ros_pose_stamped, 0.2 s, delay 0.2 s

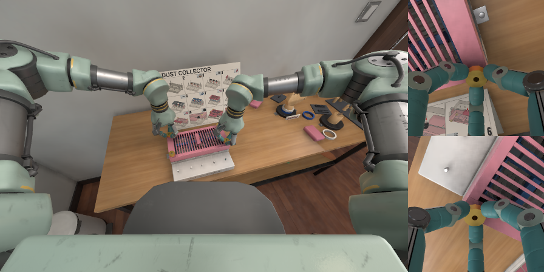R 452 -96 111, -4 7 -100, 96 26 -2, 17, tips 0 -16 145, 13 8 145, -16 9 146. L 489 159 109, 0 0 -100, -44 90 0, 19, tips 0 18 145, 16 -9 145, -14 -7 146. Base. Head 0 52. Camera 102 0 589, 61 0 -79, 0 -100 0
right_pose: {position: {x: 0.4524, y: -0.0965, z: 0.1110}, orientation: {x: -0.606, y: -0.794, z: -0.017, w: 0.038}}
right_gripper: {position: 0.0171}
right_thumb: {thumb_x: 0.0000, thumb_y: -0.0164, thumb_z: 0.1450}
right_index: {index_x: 0.0126, index_y: 0.0076, index_z: 0.1453}
right_middle: {middle_x: -0.0160, middle_y: 0.0093, middle_z: 0.1459}
left_pose: {position: {x: 0.4890, y: 0.1587, z: 0.1094}, orientation: {x: 0.225, y: -0.974, z: 0.000, w: 0.000}}
left_gripper: {position: 0.0185}
left_thumb: {thumb_x: 0.0000, thumb_y: 0.0180, thumb_z: 0.1455}
left_index: {index_x: 0.0157, index_y: -0.0088, index_z: 0.1455}
left_middle: {middle_x: -0.0140, middle_y: -0.0074, middle_z: 0.1455}
base: {forward: 0.0000, left: 0.0000, turn_left: 0.000}
head: {pan: -0.001, tilt: 0.905}

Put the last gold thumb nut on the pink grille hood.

right_pose: {position: {x: 0.4524, y: -0.0963, z: 0.1090}, orientation: {x: -0.607, y: -0.794, z: -0.017, w: 0.038}}
right_gripper: {position: 0.0022}
right_thumb: {thumb_x: -0.0010, thumb_y: 0.0009, thumb_z: 0.1354}
right_index: {index_x: -0.0097, index_y: -0.0038, index_z: 0.1307}
right_middle: {middle_x: 0.0110, middle_y: -0.0047, middle_z: 0.1279}
left_pose: {position: {x: 0.4893, y: 0.1588, z: 0.1085}, orientation: {x: 0.225, y: -0.974, z: 0.000, w: 0.000}}
left_gripper: {position: 0.0039}
left_thumb: {thumb_x: 0.0000, thumb_y: 0.0056, thumb_z: 0.1396}
left_index: {index_x: -0.0001, index_y: -0.0012, index_z: 0.1368}
left_middle: {middle_x: 0.0037, middle_y: 0.0026, middle_z: 0.1348}
